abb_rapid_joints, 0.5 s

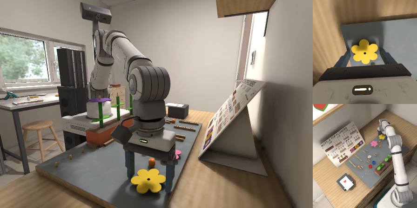R joints 36 51 65 0 64 -125, 615 -399 36, 0 0 -100, -100 2 0, 91. Torso joints 397. Camera 748 -665 281, -39 90 -21, 91 40 2
MoveAbsJ [35.7,51.0,65.2,0.0,63.6,-124.8], vmax, fine, tool0;
g_MoveTo 90.8;
Set_torso [397.0];

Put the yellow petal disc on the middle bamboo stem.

MoveAbsJ [35.7,51.0,65.1,0.0,63.7,-124.8], vmax, fine, tool0;
g_MoveTo 67.8;
